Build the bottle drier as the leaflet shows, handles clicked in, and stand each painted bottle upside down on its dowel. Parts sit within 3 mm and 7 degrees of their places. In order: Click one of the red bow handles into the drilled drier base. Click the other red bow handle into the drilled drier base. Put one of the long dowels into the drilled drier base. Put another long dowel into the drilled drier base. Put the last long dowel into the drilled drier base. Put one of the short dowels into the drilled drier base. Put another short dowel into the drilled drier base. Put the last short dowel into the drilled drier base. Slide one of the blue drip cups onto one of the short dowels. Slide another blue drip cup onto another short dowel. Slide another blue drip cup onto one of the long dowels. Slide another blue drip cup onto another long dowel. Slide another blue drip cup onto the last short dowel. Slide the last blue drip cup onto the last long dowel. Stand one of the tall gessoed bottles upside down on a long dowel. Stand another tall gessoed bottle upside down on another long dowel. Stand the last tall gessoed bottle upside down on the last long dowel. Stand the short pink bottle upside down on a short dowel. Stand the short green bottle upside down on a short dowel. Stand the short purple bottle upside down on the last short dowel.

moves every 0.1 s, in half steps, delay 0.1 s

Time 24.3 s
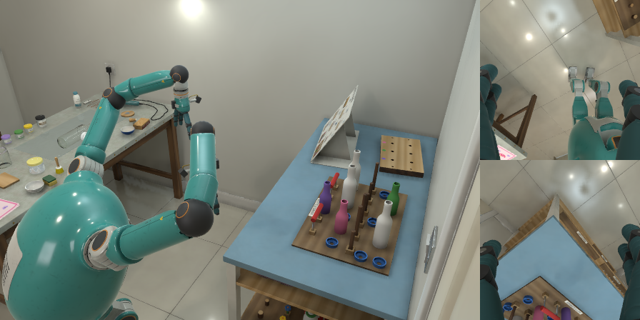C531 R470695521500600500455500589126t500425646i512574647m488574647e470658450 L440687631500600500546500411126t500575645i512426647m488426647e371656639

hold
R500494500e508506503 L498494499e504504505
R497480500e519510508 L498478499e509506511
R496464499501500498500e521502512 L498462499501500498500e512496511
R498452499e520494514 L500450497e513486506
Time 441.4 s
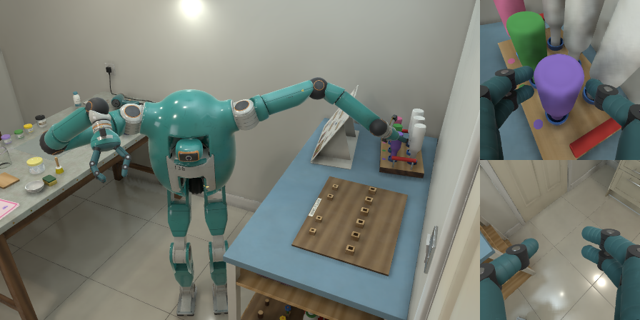C531 R399670520529564429407500462047t500468645i512531647m488532646e326676585 L677720667562553557567501426056t500537645i512464647m488463646e580657661

L500498500t500501500
L500480500
L500458500
L498444502
L500438500
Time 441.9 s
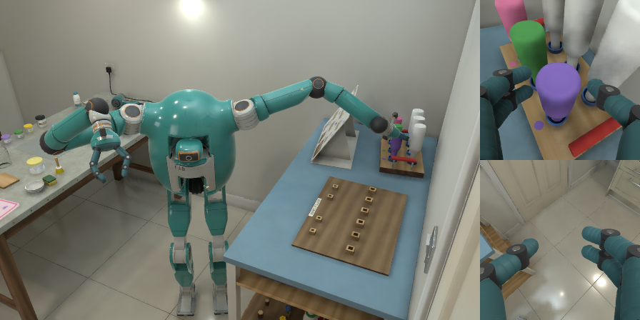C531 R399670520529564429407500462047t500468645i512531647m488532646e326676585 L678715667562553557567501426060t500539645i512462647m488462646e579656663

L502432500
L500428500e493492522
L490426500e491492528
L478426501
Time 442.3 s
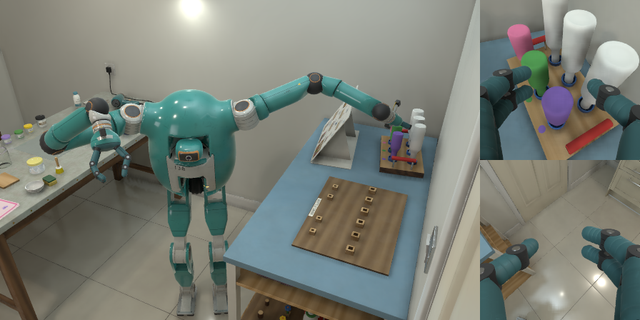C531 R399670520529564429407500462047t500468645i512531647m488532646e326676585 L677700667562553557567501426060t500539645i512462647m488462646e577653668

L462428500
L450428498
L452432498
L460440496e483488523
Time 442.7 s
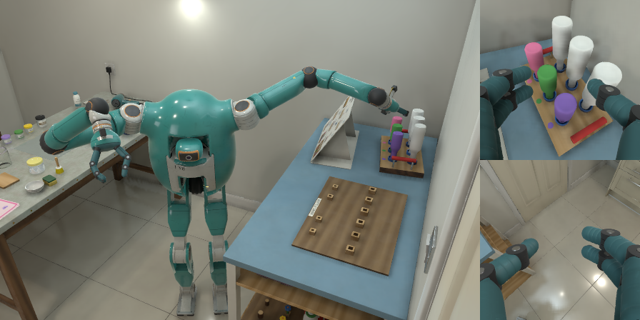C531 R399670520529564429407500462047t500468645i512531647m488532646e326676585 L669684667562553557567501426060t500539645i512462647m488462646e572649676

L472452495
L484466495
L492482500
hold
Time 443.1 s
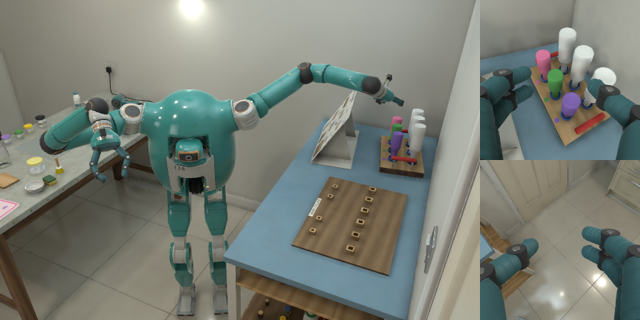C531 R399670520529564429407500462047t500468645i512531647m488532646e326676585 L663673666562553557567500426060t500539645i512462647m488462646e569646680

hold
hold
hold
hold
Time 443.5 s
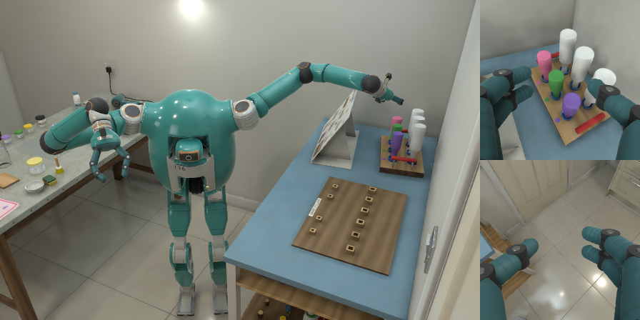C531 R399670520529564429407500462047t500468645i512531647m488532646e326676585 L662672666562553558568501426060t500539645i512462647m488462646e569646680

hold
hold
hold
hold
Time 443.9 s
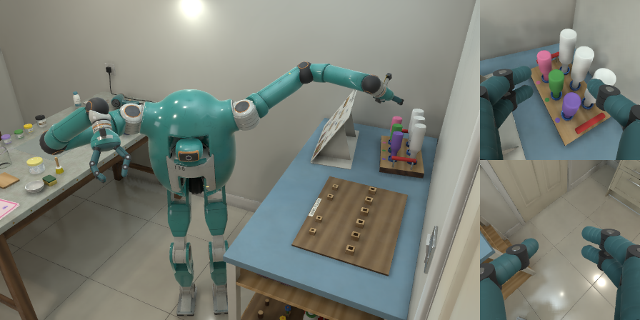C531 R399670520529564429407500462047t500468645i512531647m488532646e326676585 L662672666562553558568501426060t500539645i512462647m488462646e569646680

done
